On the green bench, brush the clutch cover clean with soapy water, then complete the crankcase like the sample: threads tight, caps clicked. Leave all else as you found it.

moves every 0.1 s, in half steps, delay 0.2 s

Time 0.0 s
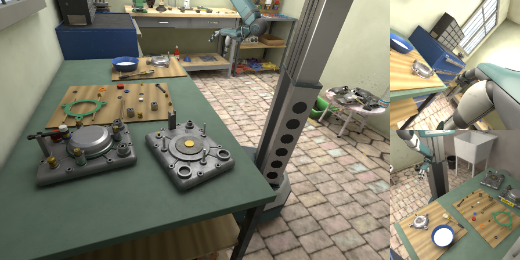C536 R535575538462588529436453561096t515488623i521606624m504606625e529479550

hold
Rm500498500
Ri498500500m500481499
Ri496500500m500456485
Ri495500500m501445462
Rm502458456
Ri498500500m502482468
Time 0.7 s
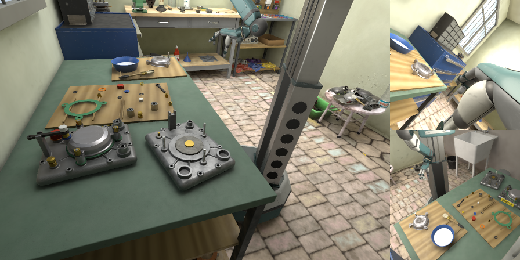C536 R535575538462588529436453561086t515488623i518605624m504573618e529479550

hold
Rm500499494
Rt500501500i499499500m500500496
R497498508498502499500t500511501i499489501
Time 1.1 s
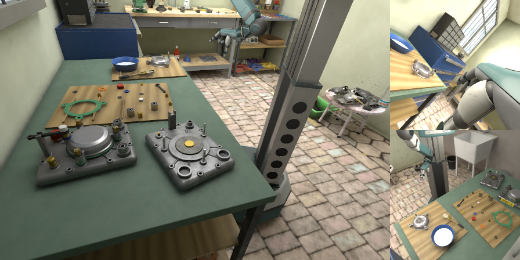C536 R535575538462588528436453561072t515488623i516605624m506544578e529479550

R491496520499504497500t500514501m500500498
R481492540496506494500t500514499i500486496
R472486560495510492500t500511493i500487489
R469474580491512488500t500513485i501486483
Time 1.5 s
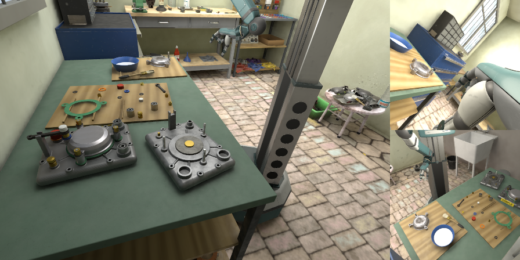C536 R534575541463589528437454562055t515499624i515594625m506544575e529477551

R470460595490516486500t500511485i501489487
R478448603488516485500t501511489i501495493
R489438602486518486500t501505495i501497498
R500430594486518486500t500504497
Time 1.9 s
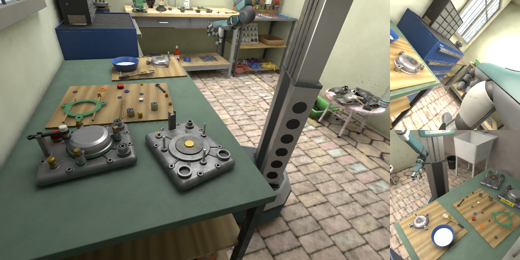C536 R528569558473593525439463571030t516515610i516577608m506544574e533456557

R511422589486518486500t500505498i500496499m500500499
R522416580486516486500t500501500i500499500m501500500
R532410571485516488500t500504500i500495499m500500498
R542404560483516488500t500498500i500500501m500500501
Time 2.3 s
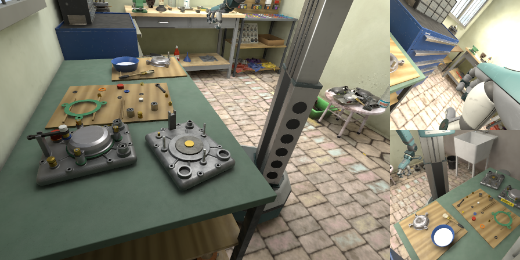C536 R529554577485597518446476581022t516521606i517574607m506544574e545426558

R549398552483518488500t500502499i500496499m500500499
R559396538483516489500t500498500i499502500m500500501
R565394527483516489500i500502500
R570394512483516489500
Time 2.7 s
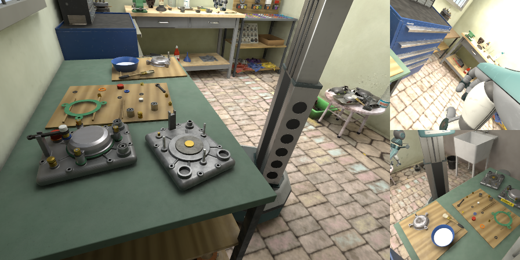C536 R538535588494600508455490589020t516522606i517571607m506544573e562401549

R572392500482516491500
R570400489484516492500
R564414483486514493500
R551436482489510494500
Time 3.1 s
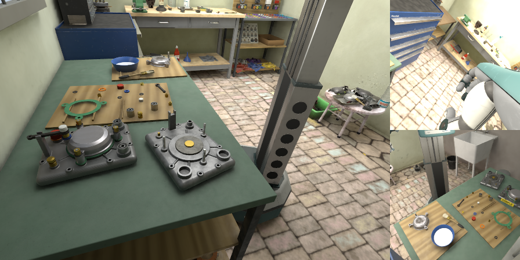C536 R552512589501600496465504594023t516521606i517574607m506544574e578383529

R536456488491506495500
R522476493494504498500
hold
R503500499498500499500
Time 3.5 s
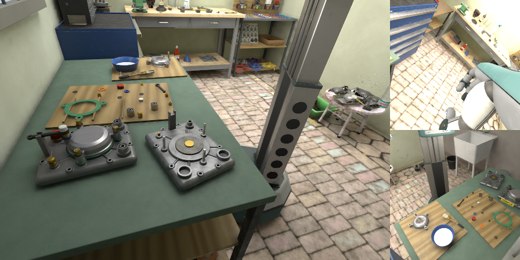C536 R561500585503599489472511595023t516520606i517574607m506544574e587377512

hold
hold
B500500503
B500500511
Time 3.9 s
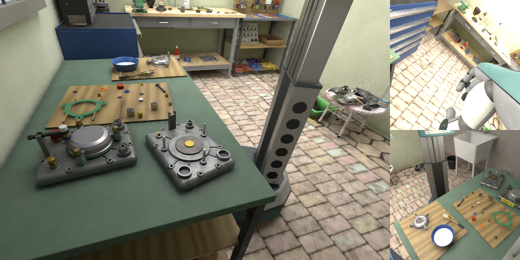C536 R561500585503599488472512595023t516520606i517574607m506544574e587377510

B500500523
B500500536
B500500546
R498500499 B500500556
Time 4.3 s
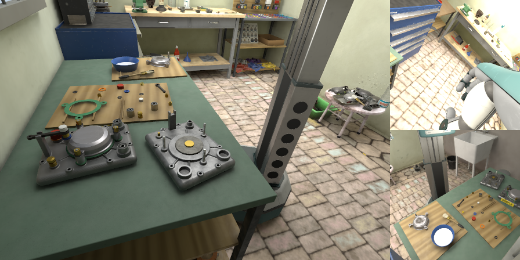C536 R558500583504599488468512594023t516520606i517574607m506544574e587377510

B500500564
B500500572
B500500577
B500500580
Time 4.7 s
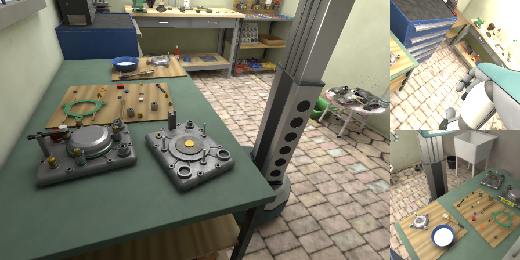C536 R543500574506599489453512587023t516520606i517574607m506544574e584377507

B500500582
B500500583
B500500582
B500500578
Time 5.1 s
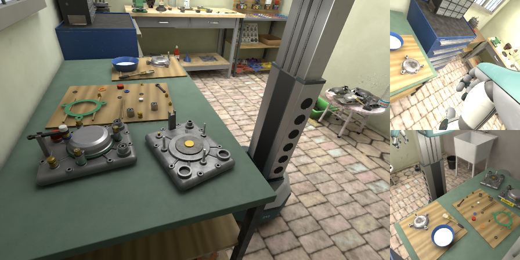C536 R526500557508599491434512574023t516520606i517574607m506544574e582377501

B500500573
B500500566
B500500559
B500500549
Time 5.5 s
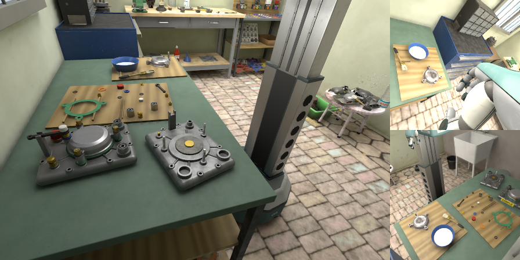C536 R514500538510599493420512558023t516520606i517574607m506544574e581377496

B500500538
B500500527
B500500516
R499500502 B502500505
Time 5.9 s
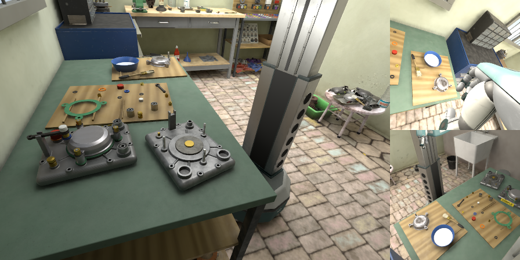C536 R509500525511599494413512547023t516520606i517574607m506544574e581377492

B510500496
B523500490
B536500486
B547499483
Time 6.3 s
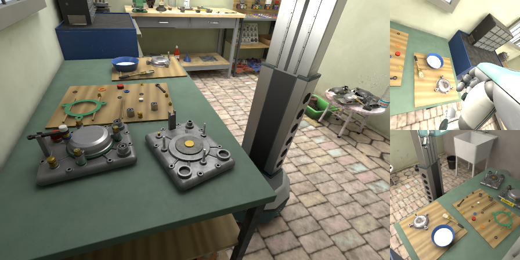C536 R508500523511599494412512546023t516520606i517574607m506544574e579377490

B556499479
B563499478
R499500502 B567499477
B568498476
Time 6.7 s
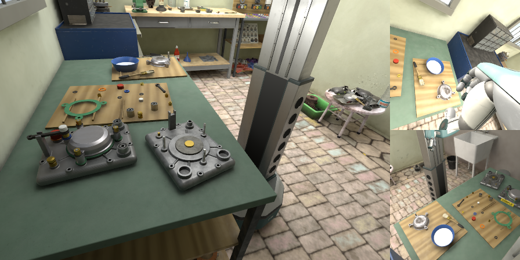C536 R493500516511599494414512550023t516520606i517574607m506544574e565377481

B566498476
B562499479
B555499482
B546499484
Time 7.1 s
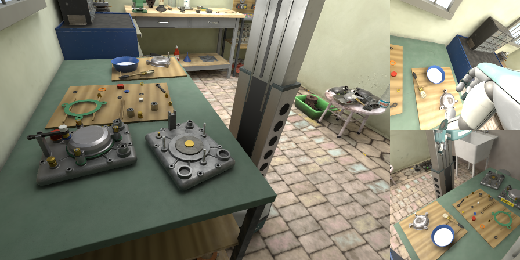C536 R472500507510599493418512556023t516520606i517574607m506544574e542377468

B535499487
R504500501 B522500493
B510500498
hold
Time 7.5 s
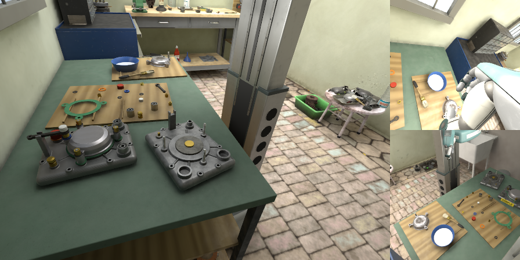C536 R458500503510599493421513560023t516520606i517574607m506544574e525377459

hold
hold
hold
hold
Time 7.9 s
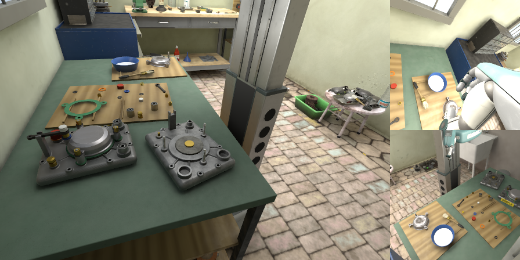C536 R458500502510599492421512560023t516520606i517574607m506544574e523377458

R502506501
R502516501e500516500
R500528500e503532499
R498538499e503542497
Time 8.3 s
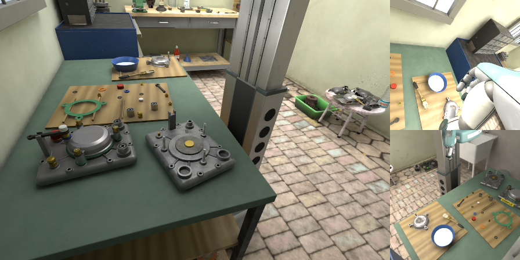C536 R458501502510599493421512560023t516520606i517574607m506544574e522377458

R500548500e497544503
R500554500e491546507
R500550500e494544504
R500544500e499542502
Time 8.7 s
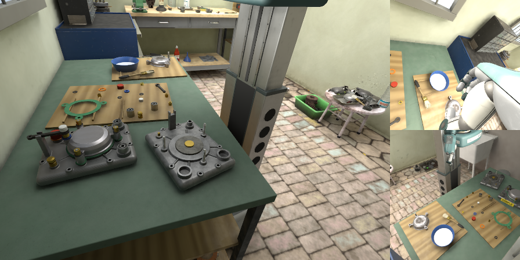C536 R457510502510599493421512560023t516520606i517574607m506544574e522384458

R500542500e500542500
R500540500e503542499
R500542500e503542499
R500544500e500544500
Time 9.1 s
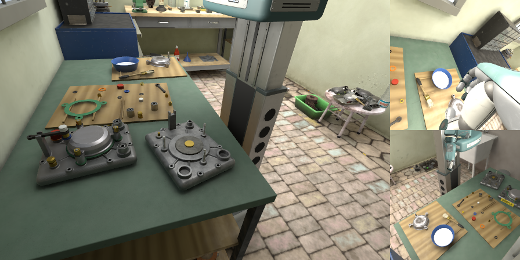C536 R457519502510599493421512560023t516520606i517574607m506544574e521393459

R500544500e500544500
R500544500e500544500
R500542500e500544500
R500542500e500542500
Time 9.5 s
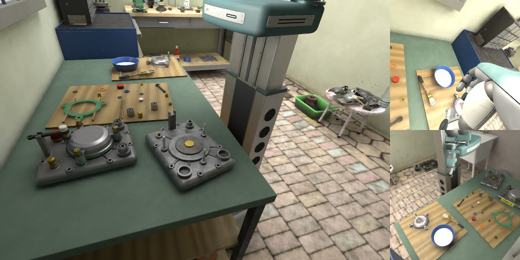C536 R457528502510599492421512560023t516520606i517574607m506544574e521402459

R500540500e503542499
R500540500e503542499
R500542500e503542499
R500544500e500544500
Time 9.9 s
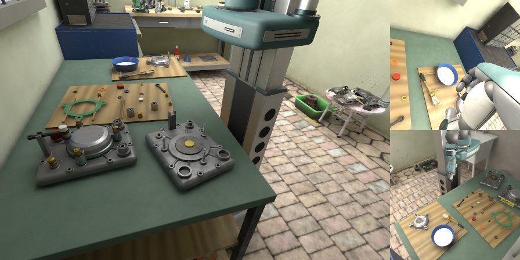C536 R457537502510599492421512560023t516520606i517574607m506544574e521411459

R500540500e503544497
R500530500e511542493
R500518500e509528493
hold
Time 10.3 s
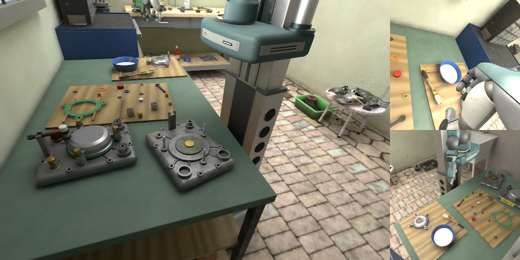C536 R457545502510599492421512560023t516520606i517574607m506544574e521420459

hold
hold
hold
hold
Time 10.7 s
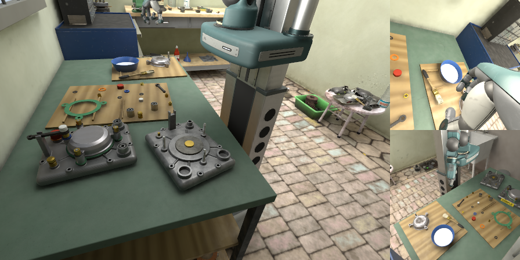C536 R457547502510599493421512560023t516520606i517574607m506544574e523424458

R495514507499504502500
R490530516499508504500
R481552529499512508500
R473572539498518510500
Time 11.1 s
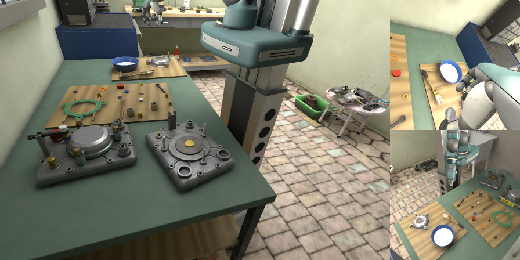C536 R457549503509599492422512561023t516520606i517574607m506544574e522424459

R469586544498520512500
R466590547497522514500
R468590548499522515500
R468590548499520515500
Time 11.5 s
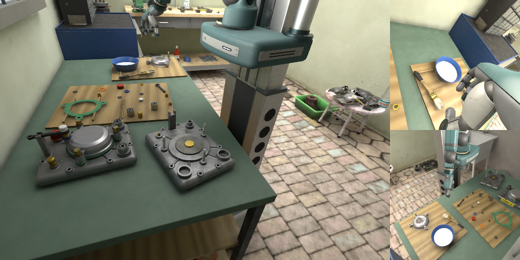C536 R451563511501599490429508570023t516520606i517574607m506544574e508430470

R470588547499520515500
R472582543499518515500
R477562534500514513500
R486542522499510508500
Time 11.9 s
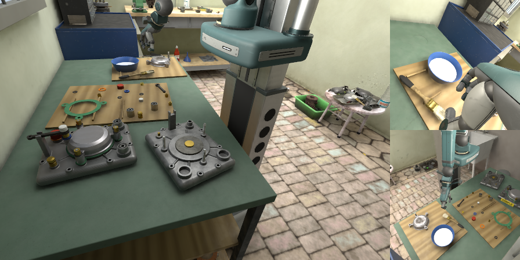C536 R444582520490599489439503579023t516520606i517574607m506544574e492444485

R493520512
hold
hold
hold
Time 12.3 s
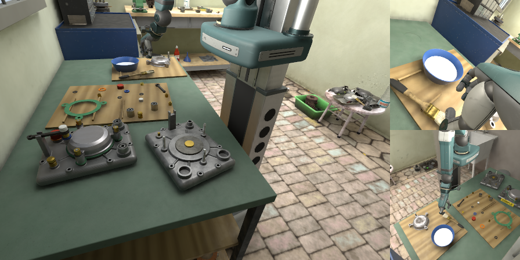C536 R440589524484598489444501583023t516520606i517574607m506544574e486453492

R499512497
R495528496500498500500
R488546491502496501500
R487558489502496501500
R486562486500496500500
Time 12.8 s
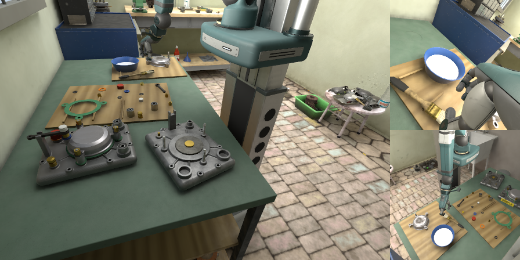C536 R440593524484598489443500582023t516520606i517574607m506544574e485456493

R487560489500496500500
R490550492
R497540497
R499530497
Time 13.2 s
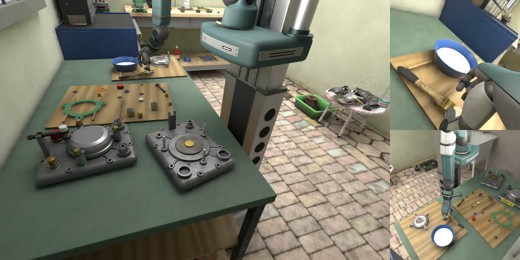C536 R437605521485598489441500581023t516520606i517574607m506544574e478466496

R500524500
R500514500
hold
hold
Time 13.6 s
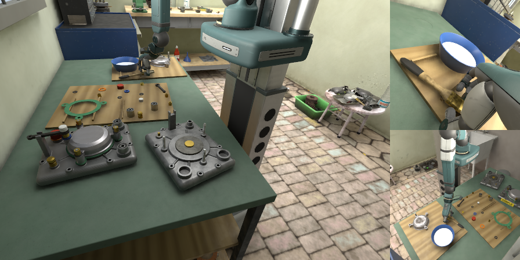C536 R437611521485598489441500580023t516520606i517574607m506544574e475473498

hold
Rt501505500i500495500
hold
hold
Rt500502500i500495500
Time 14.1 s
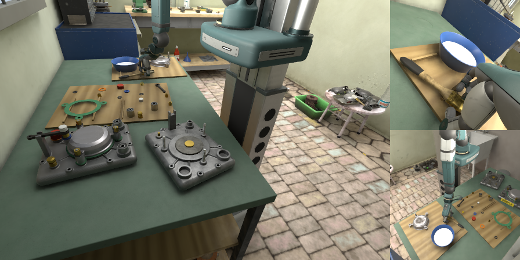C536 R437611521484598489441500580020t517522606i517571607m506544574e475473498

hold
Rt500497500i501496500
Ri501495500
hold
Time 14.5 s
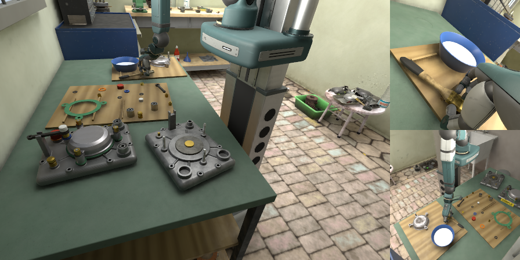C536 R437611521484598489441500581014t517526606i517566607m506544574e475473498

Ri500495500
Ri500495500
Rt500505499i500497498m500500499
Rt500510497i501494496m500500497
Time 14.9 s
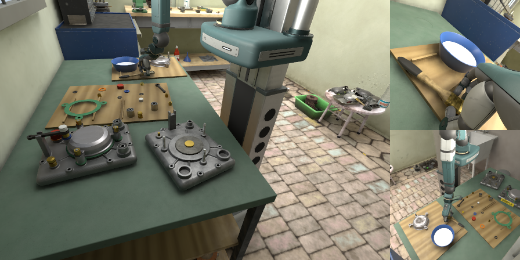C536 R437611521484598489441500581015t517522606i518561608m506544574e475473498

Rt501514496i502490494
Rm500500497
Rt501512494i503485493m500500497
Rt501512494m500500497
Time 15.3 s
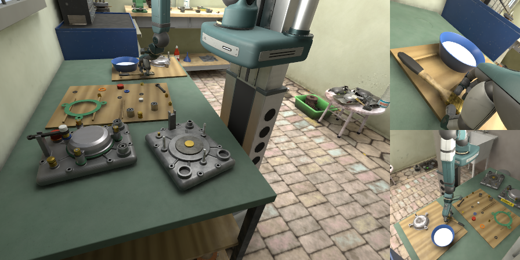C536 R437611521484598489441500581012t517526607i518563608m506544571e475473498

Rm500500497
hold
Ri501486493m500500497
R500496500
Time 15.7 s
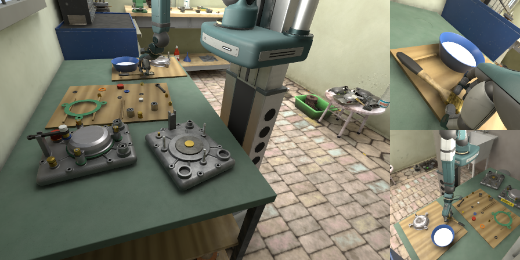C536 R437611521484598489441500581012t518526608i519563608m506544568e475473498

R500484500m500500497
R500468500
R500452500
R500450500t500512493i503485492m500501498
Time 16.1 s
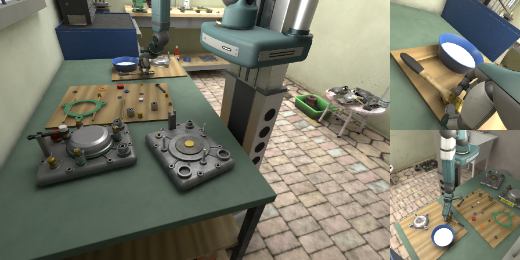C536 R437609521485598489441500581012t518526608i518563608m506544565e476472497

R498458499
R498472499
hold
R500496500
